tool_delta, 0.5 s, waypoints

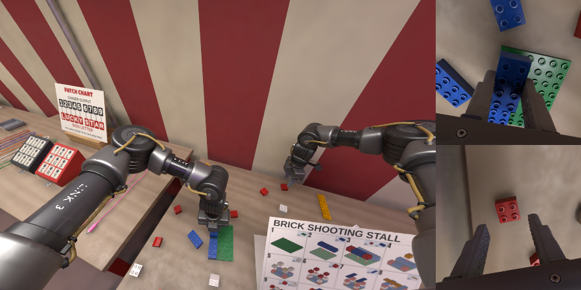R 358 614 450, -1 100 1, -9 1 -100, 46. L -15 638 237, 0 100 0, 100 0 -8, 30. Base. Head -6 40. Camera 688, 0 64 76, 100 0 0

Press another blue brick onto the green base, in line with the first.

R500500500500500500501 L498501518500499501470 B500500500
